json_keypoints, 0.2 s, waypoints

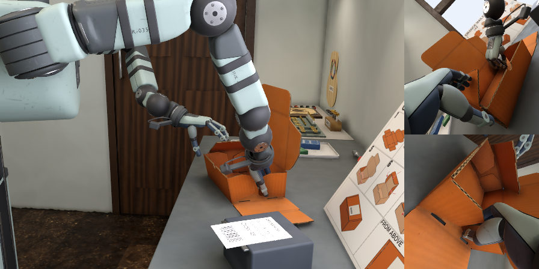R 552 -81 16, 31 -6 -95, 23 97 1, 0, tips 11 34 104, 16 43 105, 3 44 104, -10 43 101. L 465 93 89, 38 -32 -87, -73 47 -49, 76, tips 12 4 104, 18 -88 105, 3 -82 105, -11 -83 102. Base. Camera 166 -906 390, 26 94 -25, 97 -26 1
{"right": {"points": [514.0, -73.7, 129.8, 549.2, -91.0, 16.0, 553.8, -71.6, 16.2], "thumb": [10.9, 34.1, 104.0], "index": [16.3, 43.2, 104.9], "middle": [2.6, 43.5, 104.0], "ring": [-10.4, 43.2, 101.3]}, "left": {"points": [420.1, 132.1, 193.5, 430.2, 116.2, 65.6, 500.4, 70.6, 112.9], "thumb": [12.3, 3.7, 104.4], "index": [17.5, -87.8, 104.5], "middle": [3.3, -82.3, 105.3], "ring": [-10.8, -82.7, 102.1]}, "base": [0.0, 0.0, 0.000]}

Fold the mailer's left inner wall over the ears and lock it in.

{"right": {"points": [514.7, -76.2, 115.2, 547.0, -94.4, 0.6, 551.5, -74.9, 0.5], "thumb": [17.8, 67.2, 85.0], "index": [16.4, 25.7, 95.6], "middle": [3.6, 36.8, 100.8], "ring": [-9.8, 39.8, 100.0]}, "left": {"points": [410.4, 114.2, 186.9, 429.5, 98.5, 60.5, 503.7, 70.5, 109.8], "thumb": [12.4, 2.9, 104.5], "index": [18.5, -81.8, 105.9], "middle": [3.3, -82.5, 105.3], "ring": [-10.7, -82.9, 102.1]}, "base": [0.1, 0.2, 0.001]}
